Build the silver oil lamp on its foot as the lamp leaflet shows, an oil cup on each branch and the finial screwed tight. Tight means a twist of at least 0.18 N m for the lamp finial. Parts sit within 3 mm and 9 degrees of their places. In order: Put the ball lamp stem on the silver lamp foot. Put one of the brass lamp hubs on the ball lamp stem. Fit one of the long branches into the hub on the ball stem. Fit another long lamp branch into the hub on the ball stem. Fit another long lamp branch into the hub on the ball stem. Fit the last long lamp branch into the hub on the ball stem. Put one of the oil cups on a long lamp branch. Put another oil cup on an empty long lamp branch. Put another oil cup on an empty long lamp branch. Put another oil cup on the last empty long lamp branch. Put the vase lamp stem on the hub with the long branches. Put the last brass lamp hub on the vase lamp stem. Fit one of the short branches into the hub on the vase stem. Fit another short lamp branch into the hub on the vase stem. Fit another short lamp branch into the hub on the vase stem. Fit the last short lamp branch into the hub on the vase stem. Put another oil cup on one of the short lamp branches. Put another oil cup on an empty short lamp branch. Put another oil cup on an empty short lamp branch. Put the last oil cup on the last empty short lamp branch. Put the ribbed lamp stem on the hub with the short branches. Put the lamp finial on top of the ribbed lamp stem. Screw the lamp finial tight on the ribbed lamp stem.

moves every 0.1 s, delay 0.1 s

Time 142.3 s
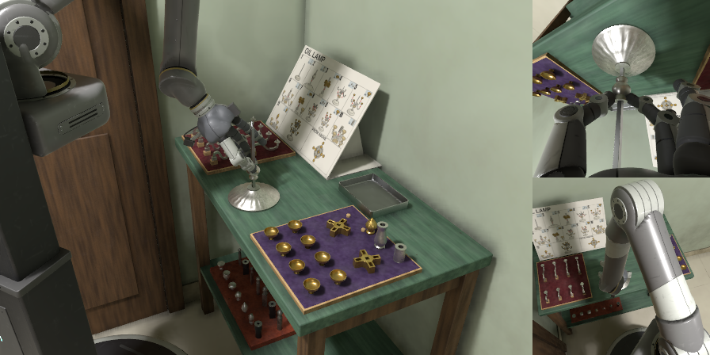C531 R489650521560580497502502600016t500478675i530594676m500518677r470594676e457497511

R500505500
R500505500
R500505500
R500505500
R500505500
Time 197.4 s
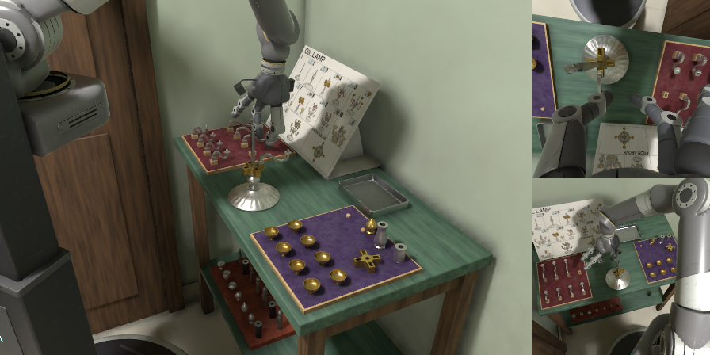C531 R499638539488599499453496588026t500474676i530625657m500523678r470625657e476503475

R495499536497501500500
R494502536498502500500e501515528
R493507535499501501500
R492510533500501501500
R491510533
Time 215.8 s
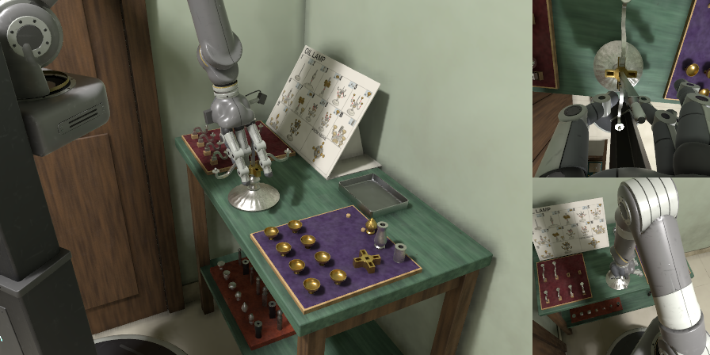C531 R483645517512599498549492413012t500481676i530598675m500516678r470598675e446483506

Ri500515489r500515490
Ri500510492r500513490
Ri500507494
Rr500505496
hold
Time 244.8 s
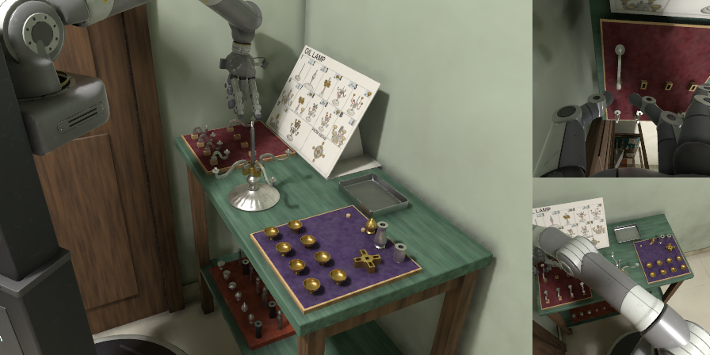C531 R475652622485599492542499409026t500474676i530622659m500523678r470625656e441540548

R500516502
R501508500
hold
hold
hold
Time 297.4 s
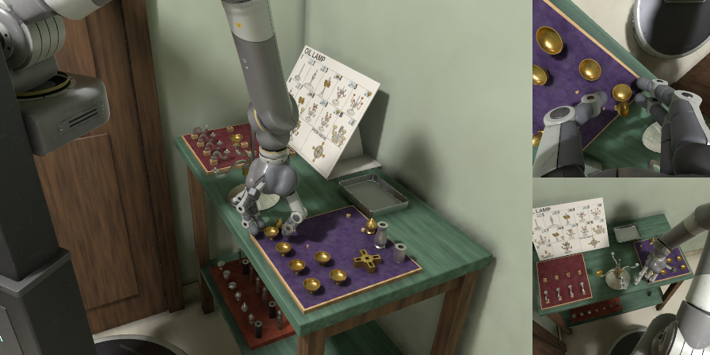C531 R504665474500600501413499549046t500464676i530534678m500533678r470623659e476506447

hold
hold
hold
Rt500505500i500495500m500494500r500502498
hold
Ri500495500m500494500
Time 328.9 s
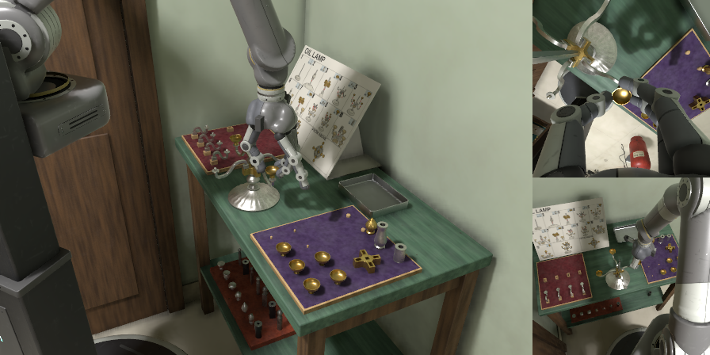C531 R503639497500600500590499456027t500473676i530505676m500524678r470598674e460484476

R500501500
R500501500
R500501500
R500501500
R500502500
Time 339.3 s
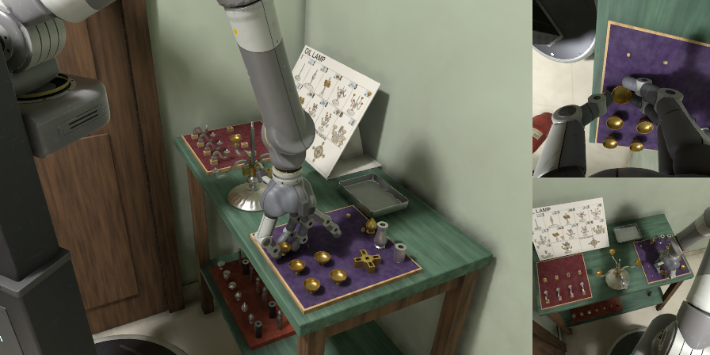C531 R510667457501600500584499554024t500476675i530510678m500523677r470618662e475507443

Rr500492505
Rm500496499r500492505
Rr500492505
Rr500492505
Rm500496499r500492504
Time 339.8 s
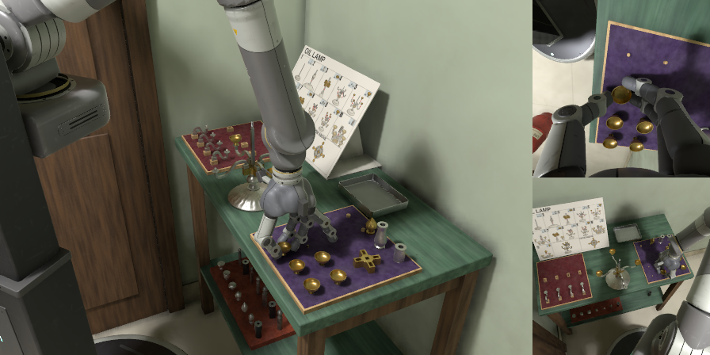C531 R510667457501600500584499554024t500476675i530510678m500522678r470606671e475507443

hold
hold
hold
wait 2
R500499501
R500497501t500503499i500498499m500497499r500502499
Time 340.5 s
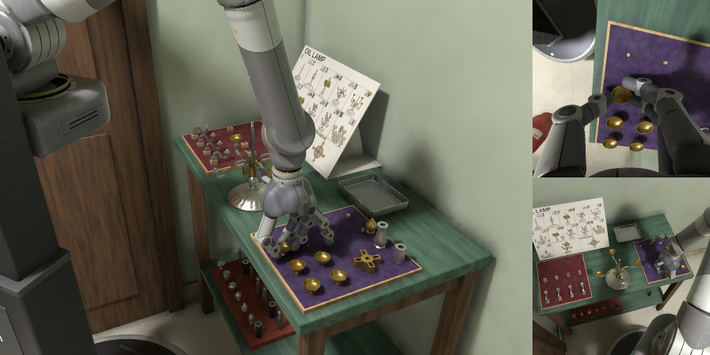C531 R510667457501600500584499554024t500476675i530510678m500522678r470597675e475507443

R500496500r500505498
R500495500r500506497
R500494500t500502499i500499499r500506497
R499493499t500502500r500505497e496496495
R499489500i500499500r500505497
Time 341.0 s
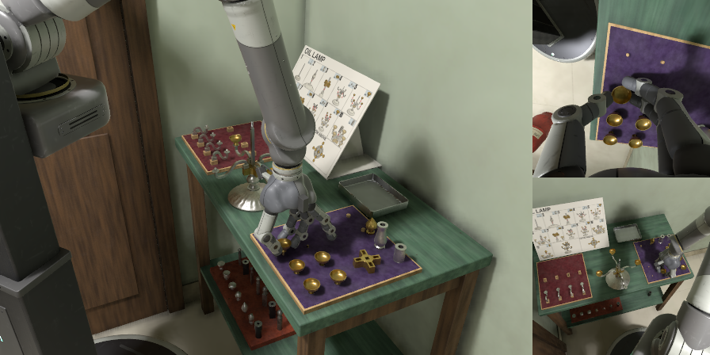C531 R510664457501600500584499554024t500475675i530510677m500522678r470605671e474504442

R498483501500501500500r500504498
R493476505500505501500m500498499r500503498
R487472508500509501500
R483471510500511500500
R482471512500513500500
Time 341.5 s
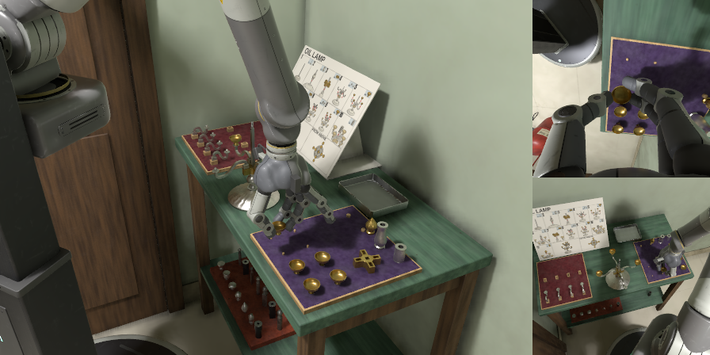C531 R506653459501600500589499546024t500475676i530510678m500523677r470609669e468496443

R483472513500514501500t500503499i500498499m500496499r500499501
R483473513500514501500r500498501
R483477515500514501500r500497502
R482481517500515501500
R481486520500516500500r500498501
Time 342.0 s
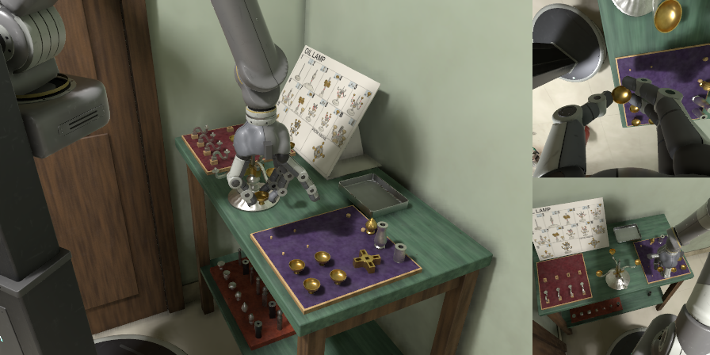C531 R496638467501600500598499520024t500475676i530510678m500522677r470607670e457481451

R481489522500516500500
R481489522500516501500
R481489522500516501500e487489514
R480490522500516500500
R478492523500516500500
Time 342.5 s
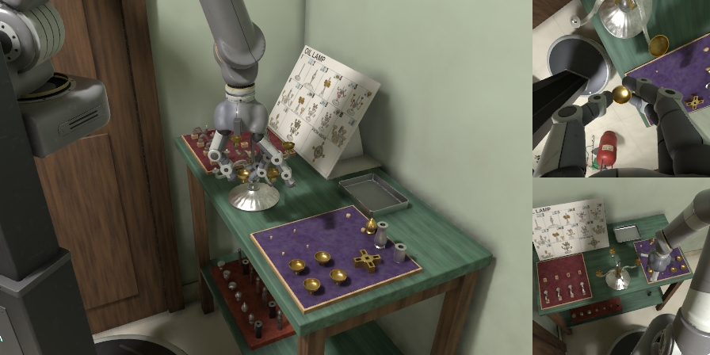C531 R486632479501600499599499489024t500475676i530510678m500522677r470605671e449474461

R479496526500515501500
R481500529501513501500
R482502530501513500500
R482502531500513500500
R481503531500512500500
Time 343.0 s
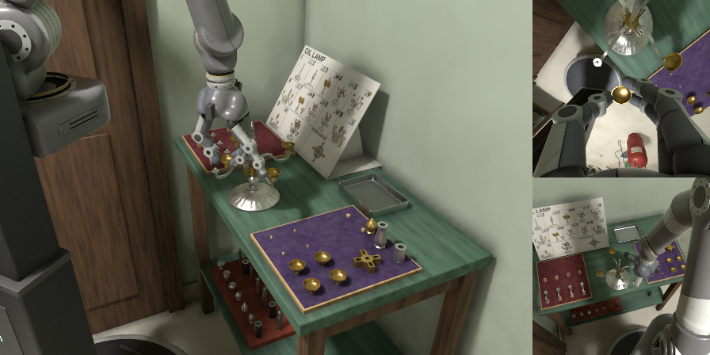C531 R475631495500600500592500462024t500475676i530510678m500522677r470605671e444470474

R484506529500511500500
R488510524500508500500
R490514518500505500500
R495514510
R499511503i500499500r500501500
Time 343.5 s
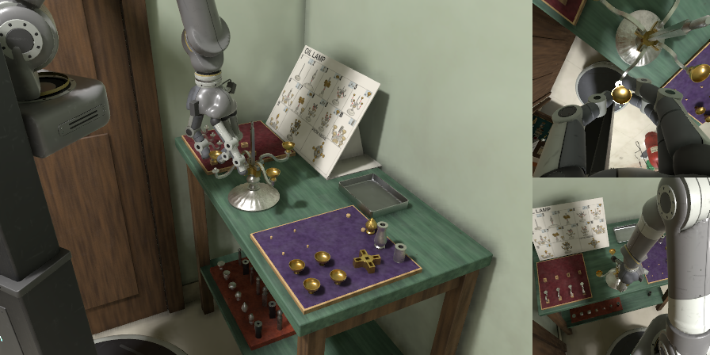C531 R468636508500600499585499448024t500475676i530510678m500522677r470605671e443473488

R500506499m500497499r500502499
Rr500503499
Rr500503498
hold
hold
R500501500
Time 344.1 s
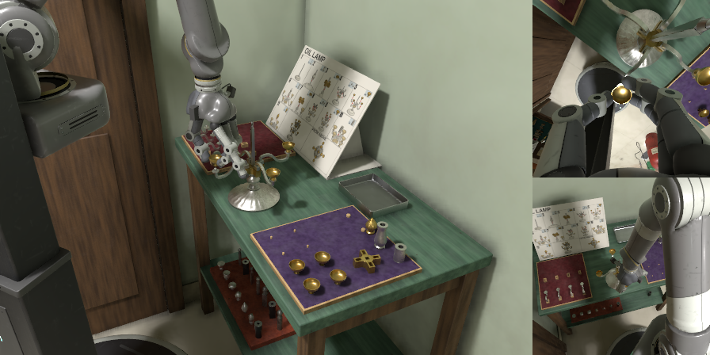C531 R468638508500600499585499448024t500475676i530510678m500522677r470609669e445475490

R500502500
R500502500
R500502499
hold
R499500500
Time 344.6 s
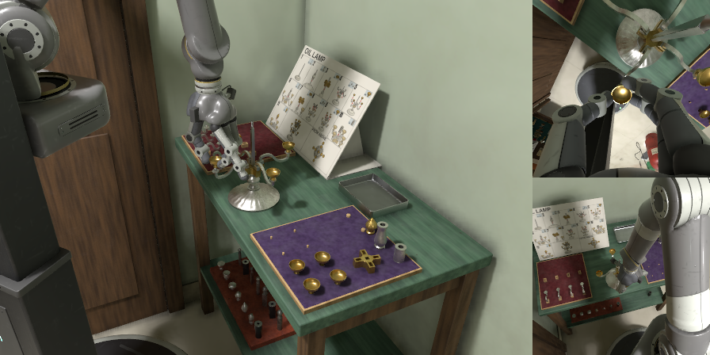C531 R468639508500600499585499448024t500475676i530510678m500522677r470609668e446475491

hold
hold
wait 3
R499501500
hold
hold
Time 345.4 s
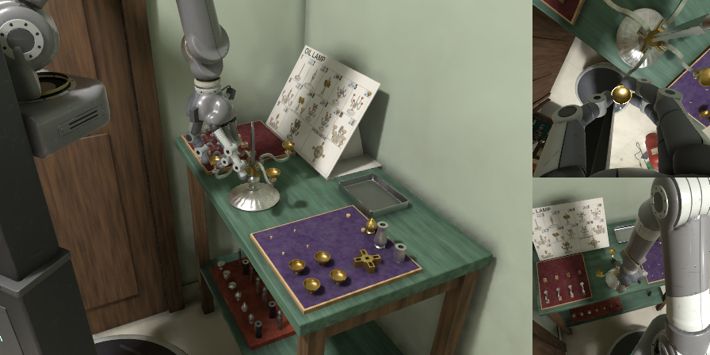C531 R468639508500600499585499448024t500475676i530510678m500522677r470609668e446475491

R500501500
hold
R500501501
R500501501
R500501500
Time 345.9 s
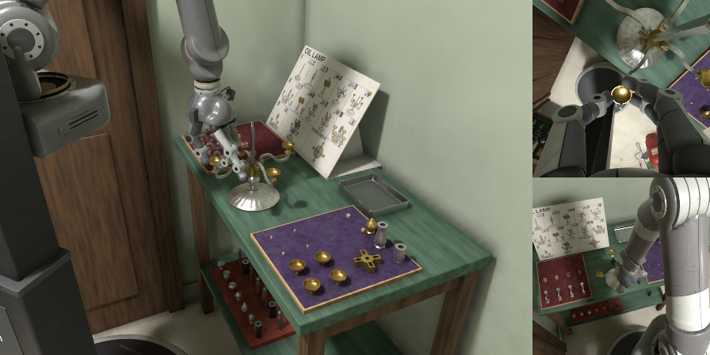C531 R468640508500600499585499448024t500475676i530510678m500522677r470609668e446476491

R500502499
hold
R500502500
R499502500
hold
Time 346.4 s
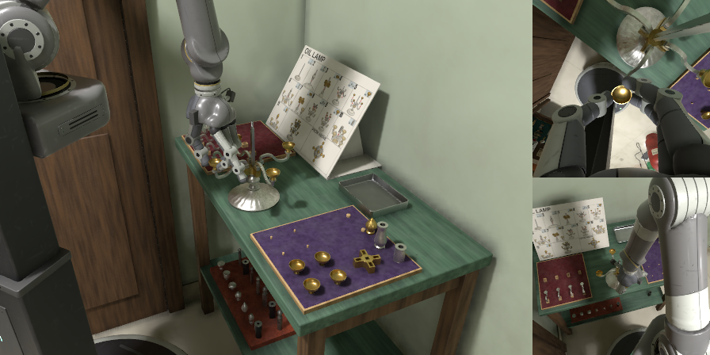C531 R468641508500600499585499448024t500475676i530510678m500522677r470609668e447477492

R500501500
hold
R500501501
R500501500
R500501500
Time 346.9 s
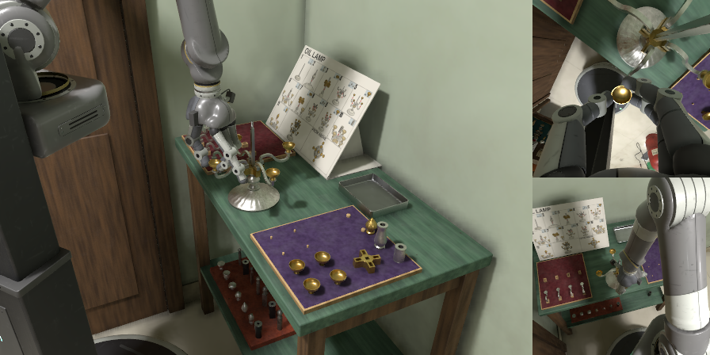C531 R467642508500600499585499448024t500475676i530510678m500522677r470609668e447477492

R500501500
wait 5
R500500500
hold
hold
Rt500502500i500499500m500498500r500501500
Rt500501500i500499500m500499500r500501500
Rt500499500i500501500m500501500r500499500
Rt500498500i500503500m500502500
Rt500496500i500504500m500504500
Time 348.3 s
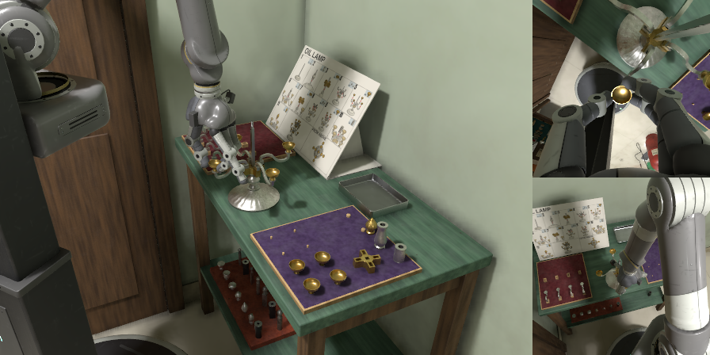C531 R467642508500600499585499448026t500474676i530511678m500523678r470609669e447477493

Rt500495500i500506500m500505500r500502499
Rt500489500i500521500m500512500r500508495
Rt500491500m500509500r500510493
Rt500495500m500504500r500511492
Rr500508494
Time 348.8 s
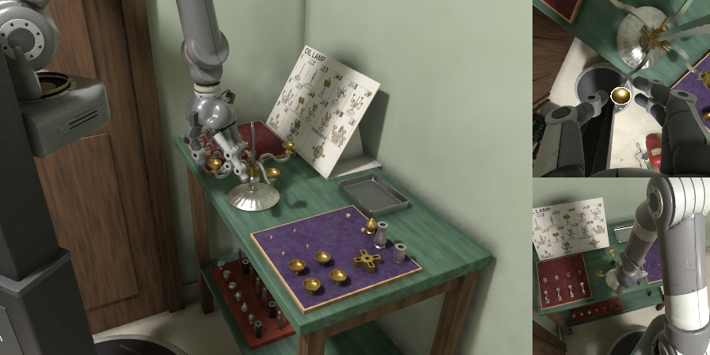C531 R468642508500600499585499448047t500464676i530530678m500534678r470617663e447477493

Rr500505496
Rr500502498
hold
Rr500501499
hold
R500498500
R501490499
R502482497
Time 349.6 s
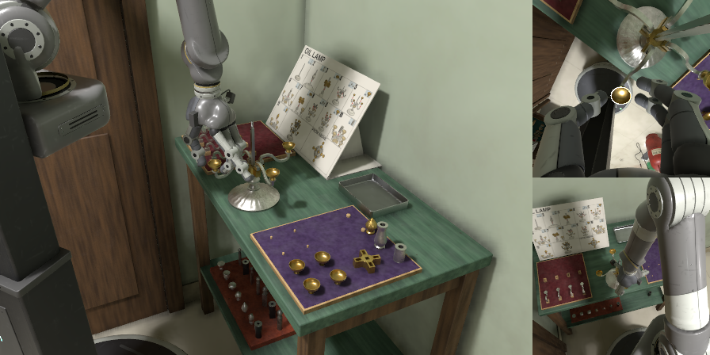C531 R468642508500600499585499448047t500464676i530533678m500534678r470624657e447477492

R506477492500497500500
R512475485500493500500
R519478478500491501500
R525485475500489501500
R529494475500487500500
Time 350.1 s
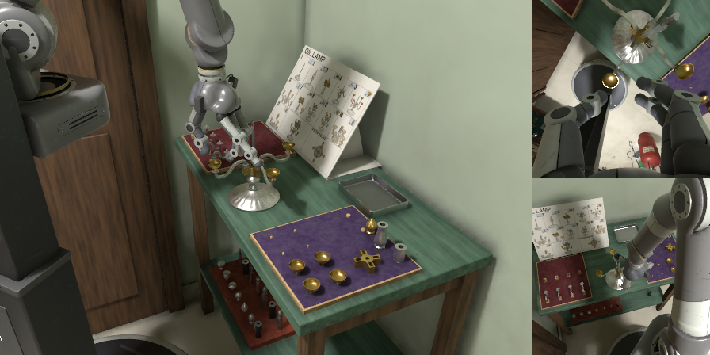C531 R474629500500600499591499458047t500464676i530533678m500534678r470624657e441469477

R532500475500486500500
R535502475500486500500
R537502475500487500500
R535501476500487500500
R534499478500486500500e514510476
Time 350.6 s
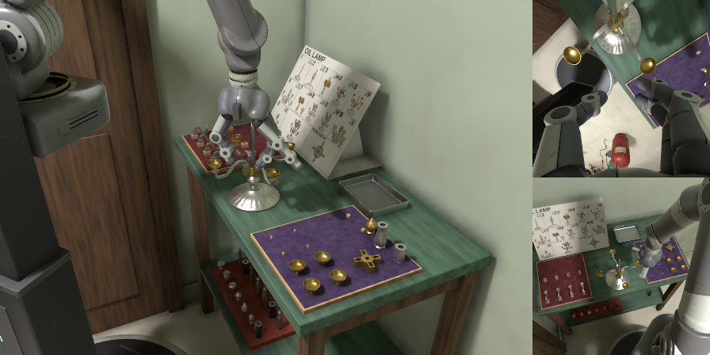C531 R491629488500600500598500480047t500464676i530533678m500534678r470624657e448473468

R533500480500486500500
R532503481500485499500
R534506485500484499500
R536508489500484499500
R536509489500484500500
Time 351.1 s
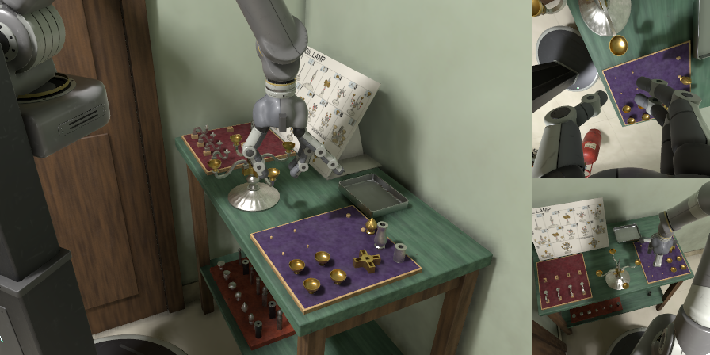C531 R509630477500600500600500509047t500464676i530533678m500534678r470624657e457480457

R535509488500484500500
R535508488500484499500
R536506489500484499500
R535506490500484499500e515523487
R535507490500484499500e515524487
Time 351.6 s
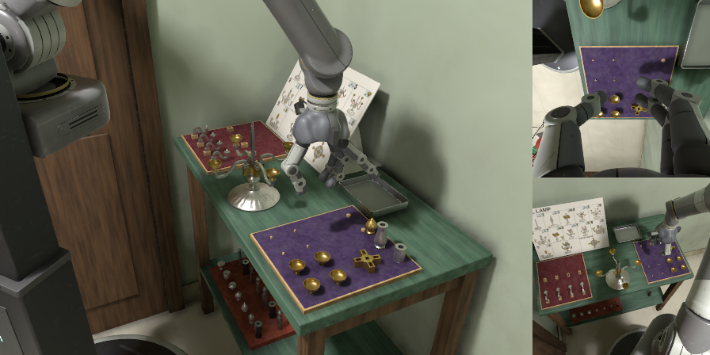C531 R529634470500600500592500540047t500464676i530533678m500534678r470624657e467492450

R536509490500485499500e516526491
R537509491500486499500e517528494
R536511494500487499500e517530497
R536511496500487499500e516532500
R537511497500487499500e516535502
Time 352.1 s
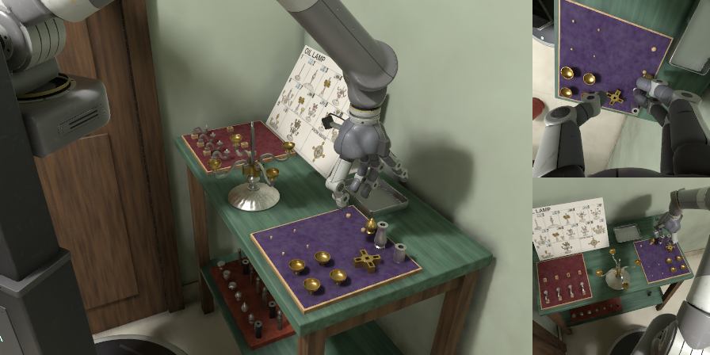C531 R549639465500600501577500564047t500464676i530533678m500534678r470624657e476508445

R536512497500488499500e516536504
R528516496499492499500e513532504
R518519497500496499500e510526504
R509516499500498499500e506518503
R504511499
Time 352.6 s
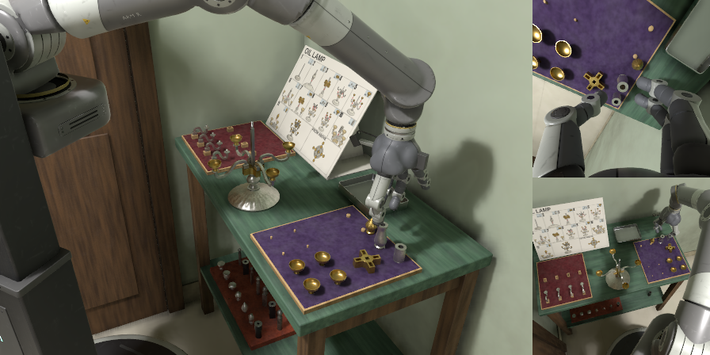C531 R566648463499600501564500577047t500464676i530533678m500534678r470624657e485528447

R501505500
hold
hold
R500500500t500502500i500499500
R500501500500502500500t500505500i500495500m500496501
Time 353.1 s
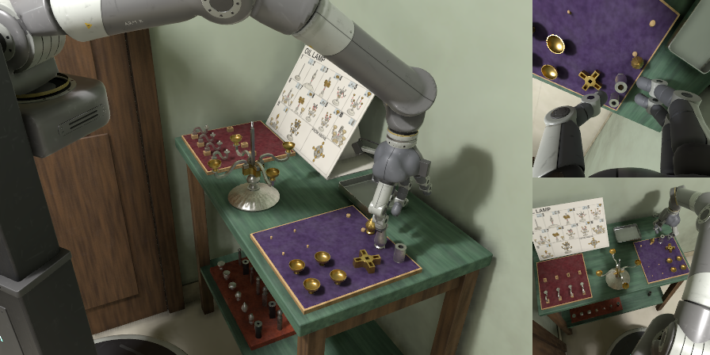C531 R566650463500600500563499577047t500464676i530533678m500534678r470624657e485529447

R500502500500503500500
R500504500500504500500t500501500i500499500m500499500
R500504499500505499500t500505499i500497499m500497499r500498502
R500505499500506499500t500501500i500499500r500501500
R499505500500506500500t500501500m500498500
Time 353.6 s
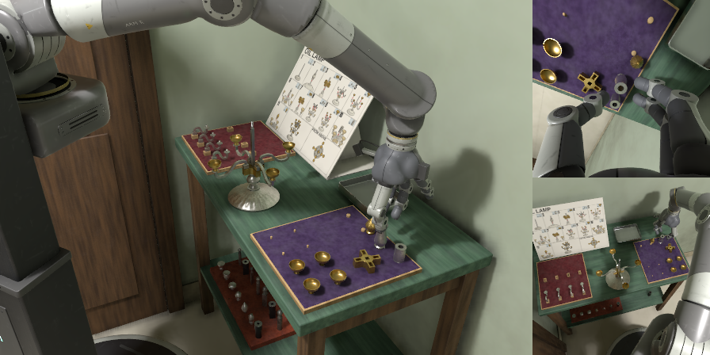C531 R566652463501600500568499573039t500468676i530529678m500530678r470624657e485530447

R499507501500504500500
R500507500500503500500
R500508500500502500500
R500508500
R500507500
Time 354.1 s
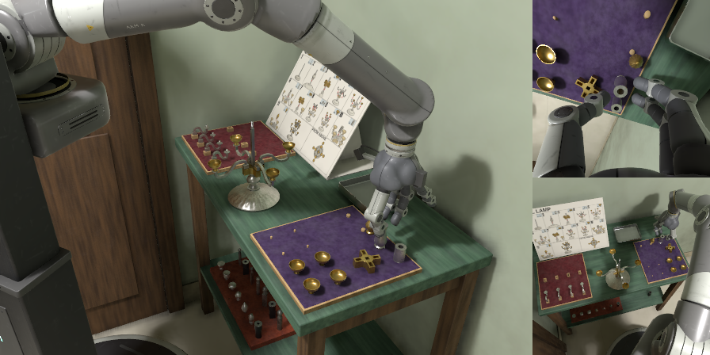C531 R566656463501600500573499568036t500469676i530528678m500529678r470624658e486533448

R501505500
R501503499
R500502499
hold
R500500500500501500500
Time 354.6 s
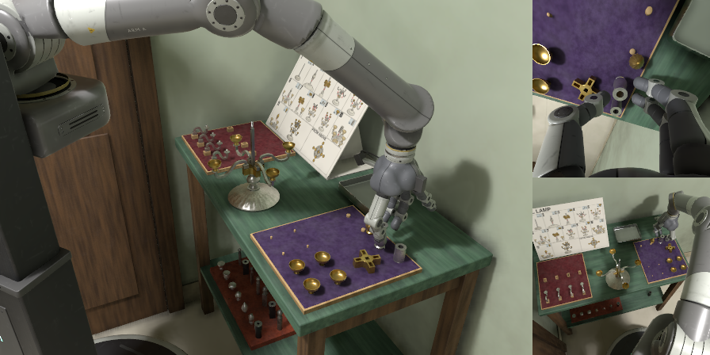C531 R567659463501600500573499568036t500469676i530528678m500529678r470624658e486535448

hold
hold
Rt500505500i500496500m500496500
Ri500495500m500495500
Rt500505500i500495500m500495500
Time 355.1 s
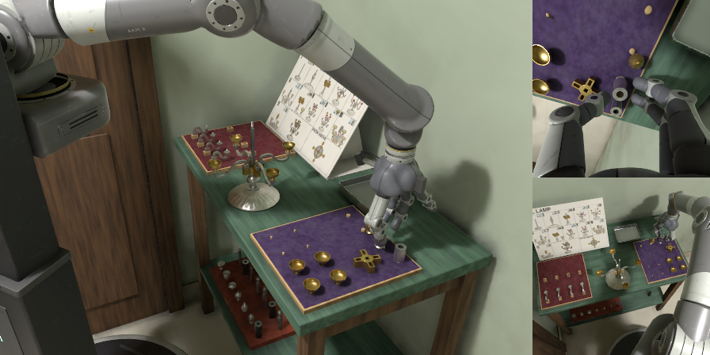C531 R567659463501600500574499567032t500471676i530527678m500527678r470624658e486535448

Rt500505500i500495500m500495500
Rt500505500i500495500m500495500
Rt500505500i500495500m500495500
Rt500505500i500495500m500495500
Rt500505500i500495500m500495500
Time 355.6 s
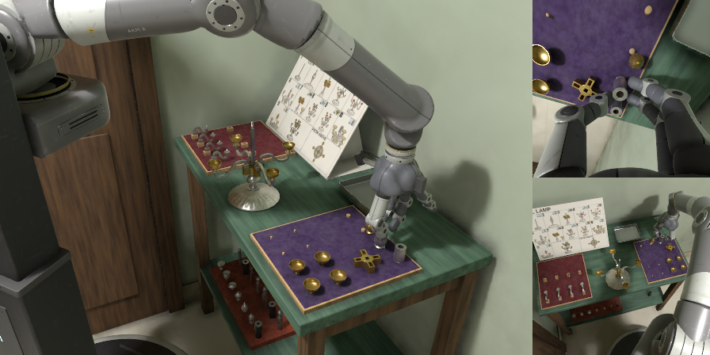C531 R567659463501600500574499567018t500478676i530519678m500519678r470624658e486535448

Rt500505500i500495500m500495500
Rt500505500i500495500m500495500
Rt500505500i500495500m500495500
Rt500505500i500495500m500495500
Rt500505500i500494500m500495500
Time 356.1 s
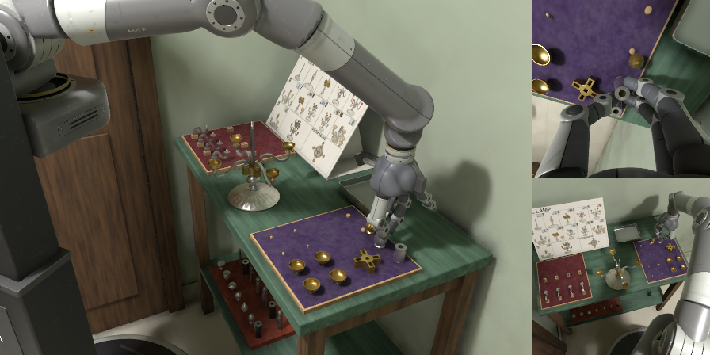C531 R567659463501600500574499567004t500485676i530512678m500512678r470624658e486535448

Rt500502499i500498499m500499499
Rt500504498i500497498m500498499r500499501
Rt500507497i500495497m500496498r500494505
Rt500507496i500494497m500495497r500490508
Rt500508497i500493498m500494498
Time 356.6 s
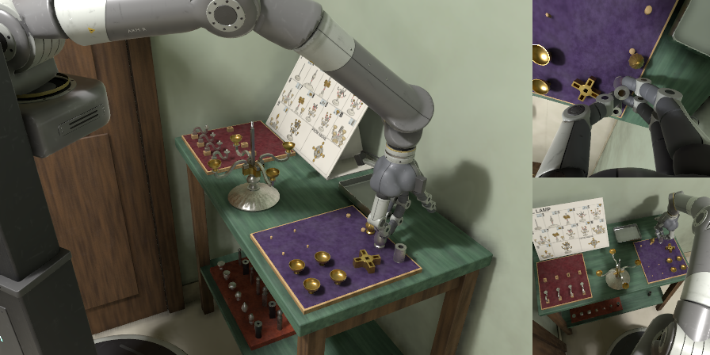C531 R567659463501600500574499567000t500488675i530510678m500509678r470620661e486535448

Ri500493498r500492506
Rr500492505
Rr500492505
Rm500494498r500492505
Rt500505498i500495498m500496499r500492505
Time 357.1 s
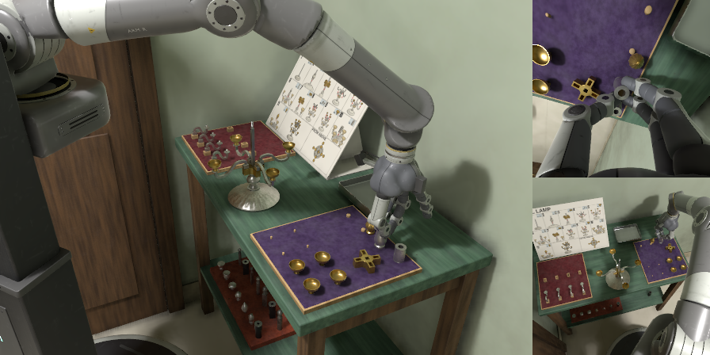C531 R567659463501600500574499567000t500489675i530509678m500508678r470607670e486535448

Rr500492504
Rt500506498m500496498r500495502
Rr500497501
Rr500496502
hold
hold
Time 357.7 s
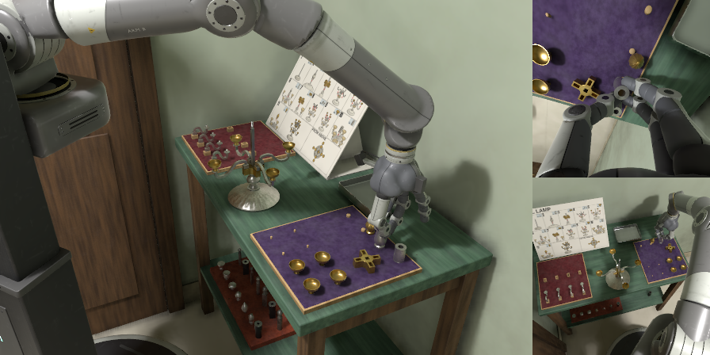C531 R567659463501600500574499567000t500489676i530509678m500509678r470596676e486535448

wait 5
R499499501
R499497501
R500495501
R500494500
R500494500
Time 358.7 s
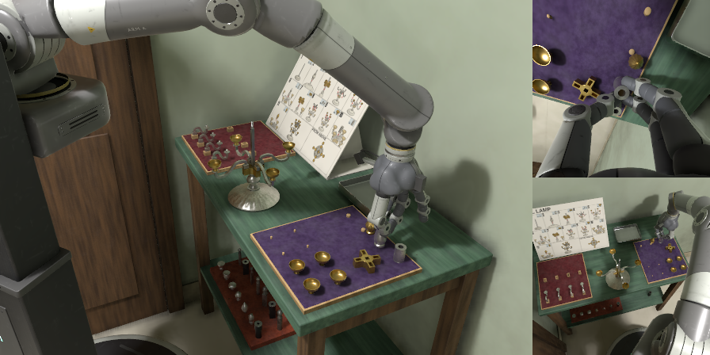C531 R567658463501600500574499567000t500489676i530509678m500509678r470595676e486534449

R500493500
R499491500t500507497i500493497m500495498
R499490500m500494498
R500487500t500508496i500492496m500493497
R499482502i500492497
